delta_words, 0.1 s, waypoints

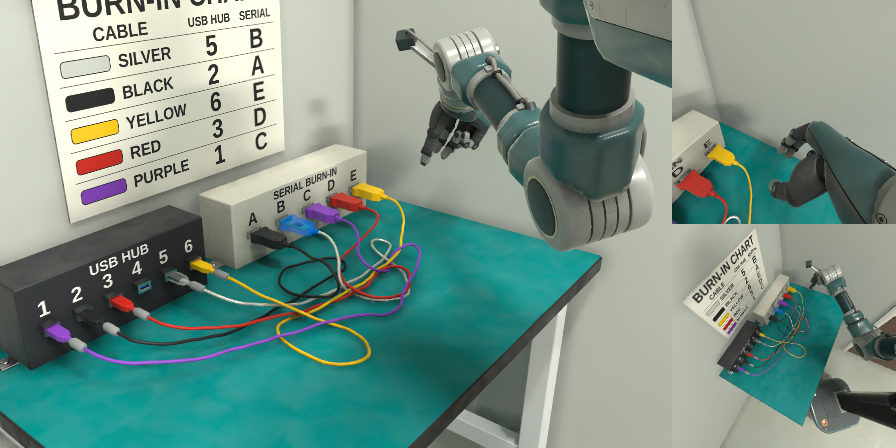R 158 335 1063, -32 92 23, 58 0 82, 38, tips 14 20 125, 23 73 126, 6 74 125, -10 40 66, -21 39 60. Base. Camera 486, 0 40 92, 100 0 0

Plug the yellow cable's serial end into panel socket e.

R right 38 up 23 near 31 tipaway 1 ccw 3 tipleft 2 open 1t500500500m500501500r500500500l500501499 B500500500
